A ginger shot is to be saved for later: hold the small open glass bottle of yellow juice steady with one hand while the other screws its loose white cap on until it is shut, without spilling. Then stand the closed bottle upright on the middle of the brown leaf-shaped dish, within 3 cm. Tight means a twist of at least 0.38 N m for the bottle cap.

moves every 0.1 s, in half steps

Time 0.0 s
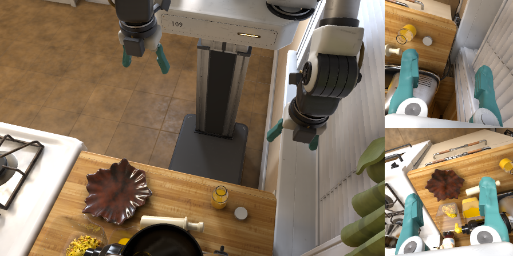C557 R476613364500600500597500477072e480522433 L554631327500600500597500476072e562531390

R499498503 L499498503500500500484
R503504501497500499500 L500500500
R508512498493498499500 L499504498500498500500
R517528493486494499500 L496510497500496500500
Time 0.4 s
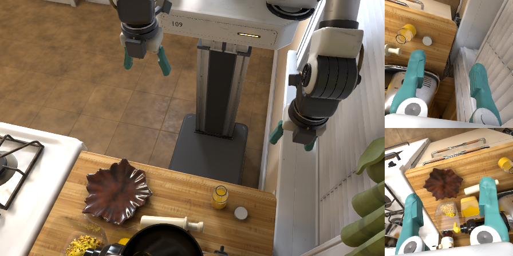C557 R477615364500600497597499478072e480522433 L553632327500600500597500477056e562532389

R526546486478490501500 L495514496500494500500
R532558480470488500500 L493522490500490500500
R536564478466486500500 L490530485498488501500
R538568477465486498500 L486538483498486501500
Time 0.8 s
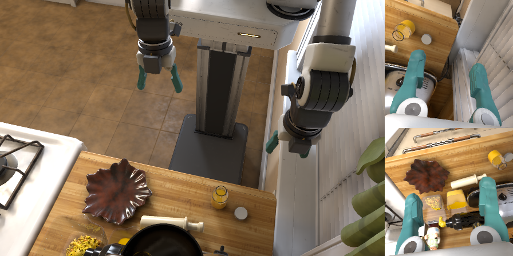C557 R483625360501598480599496485072e481523430 L552636325500600500599500483056e560535385

R540568478465486498500 L484544479500484500500
R539568479463486499500 L483548477500482500500
R540568478462486498500 L482550476500480500500
R540568478462484498500 L484552475497480499500
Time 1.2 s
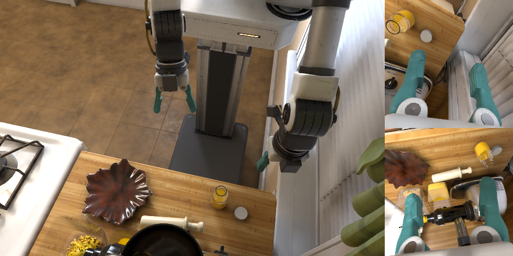C557 R492642354506589454600492498072e484527419 L548648319500600501600500498056e557542377

R540566478465484498500 L484552475497480499500
R539566479463486499500 L483550477498482501500
R539566479463486499500 L483548477498482501500
R539566479463486499500 L484544479500488500500
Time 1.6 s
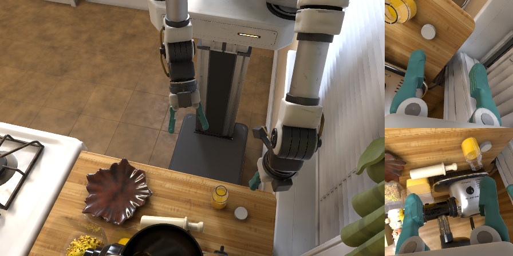C557 R500656349512575435599493511072e491538402 L545659313500600500599500511056e554551371

R539566479465486498500 L485540481500494500500
R540566476465486498500 L487532484
R539564475463484499500 L490524490
R537560468463484499500 L494516494
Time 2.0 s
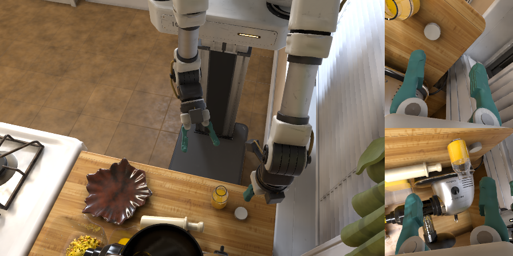C557 R507668343519559422598496520072e499559388 L543665310500600501599500512056e552559367

R536558462465486498500 L495508496
R532554458471488497500 L497504499
R527546453483494498500
R519534460493498499500 L499498503
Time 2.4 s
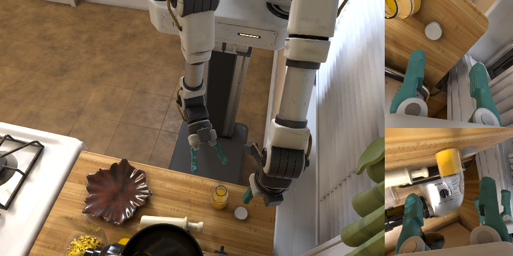C557 R515680333526543413596500528072e502578383 L542667309500600500599500512056e551560366

R513522470
R506510485
hold
R498498501
hold
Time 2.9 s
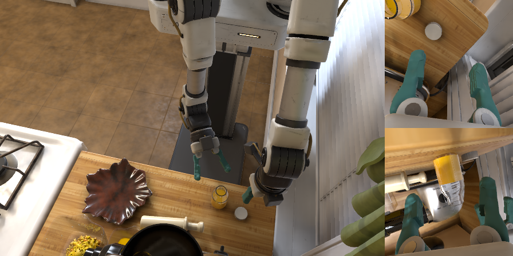C557 R516682330526542413596500528072e503582382 L542666309500600500599500512056e551560366

hold
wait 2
R500498504 L498496505
hold
hold
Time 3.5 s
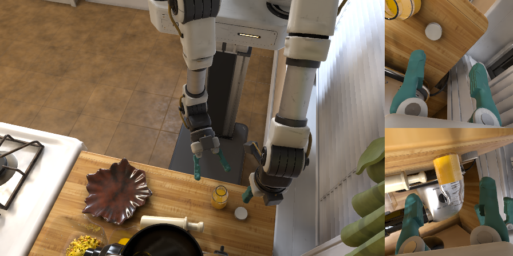C557 R516682330526542413596500528072e503582382 L542666310500600500599500512056e551560366

hold
R501500493500500500492
R505502479
R510504463
R513506452
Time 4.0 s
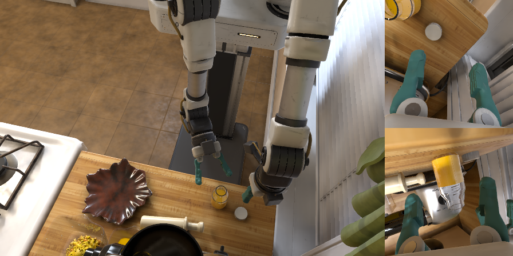C557 R517683326526542413596500528072e502583382 L542666310500600500599500512056e551560366

R512506455
R510506463
R508502473
R506500481
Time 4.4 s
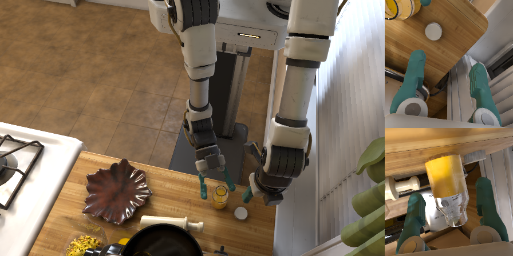C557 R519685317526543413596500528064e502587382 L542666309500600500599500512056e551560366

R503498489
hold
hold
hold
R499498503498500501460
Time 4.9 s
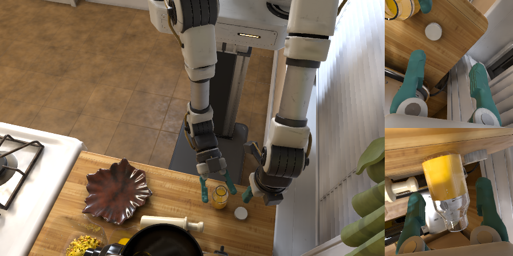C557 R520685315526543413596500528064e502587382 L542666310500600500599500512056e551560366

R499498503498500501460
R499498503500500500460
hold
R499498503500500500460
